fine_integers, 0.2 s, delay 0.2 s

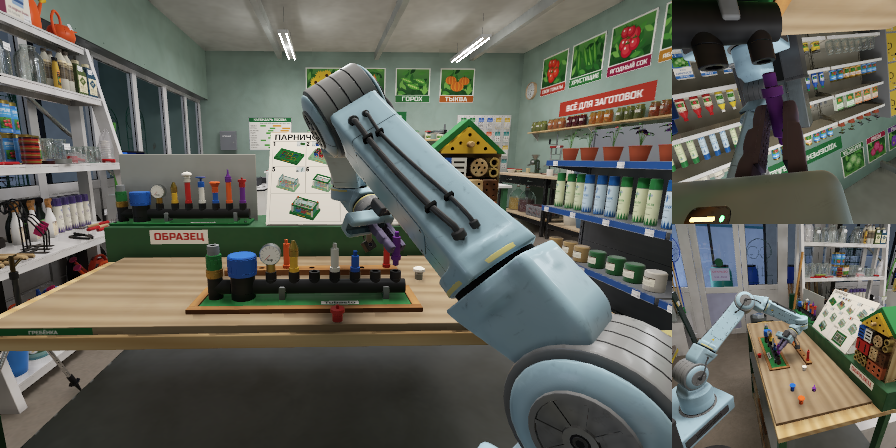R 415 -243 124, -82 21 -53, -27 -96 3, 13. Base. Camera 42 324 288, 67 -72 -18, -73 -69 0
41452,-24302,12439,-26356,3777,14573,1313,0,0,0

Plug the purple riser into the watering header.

41470,-24298,12134,-26178,3666,14612,637,-11,-1,0
